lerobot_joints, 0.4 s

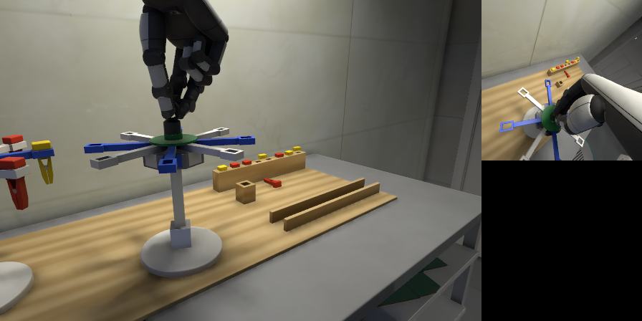R joints -42 23 79 -55 94 67, 565 353 276, -12 15 -98, 67 -71 -19, 0, tips 18 56 176, 33 72 176, 11 77 176, -14 60 79, -31 60 72. Torso joints 461. Base. Camera 64 407 329, 91 -31 -29, -33 -94 -2
{"j1.pos": -42.4, "j2.pos": 22.9, "j3.pos": 78.7, "j4.pos": -54.6, "j5.pos": 93.8, "j6.pos": 66.9, "grip.pos": 0, "thumb_x.pos": 18.4, "thumb_y.pos": 55.5, "thumb_z.pos": 175.7, "index_x.pos": 32.7, "index_y.pos": 71.8, "index_z.pos": 175.8, "middle_x.pos": 11.5, "middle_y.pos": 77.1, "middle_z.pos": 176.2, "ring_x.pos": -14.5, "ring_y.pos": 60.3, "ring_z.pos": 79.3, "little_x.pos": -31.5, "little_y.pos": 59.8, "little_z.pos": 71.9, "t1.pos": 461.1, "forward.pos": 0.0, "left.pos": 0.0, "turn_left.pos": 0.0}

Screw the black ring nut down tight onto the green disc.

{"j1.pos": -42.3, "j2.pos": 25.8, "j3.pos": 75.8, "j4.pos": -55.6, "j5.pos": 99.5, "j6.pos": 70.8, "grip.pos": 0, "thumb_x.pos": 26.5, "thumb_y.pos": 92.8, "thumb_z.pos": 159.2, "index_x.pos": 29.4, "index_y.pos": 58.7, "index_z.pos": 169.8, "middle_x.pos": 7.6, "middle_y.pos": 58.6, "middle_z.pos": 167.5, "ring_x.pos": -14.8, "ring_y.pos": 60.6, "ring_z.pos": 79.1, "little_x.pos": -30.9, "little_y.pos": 59.8, "little_z.pos": 71.7, "t1.pos": 460.5, "forward.pos": 0.0, "left.pos": -0.1, "turn_left.pos": 0.0}
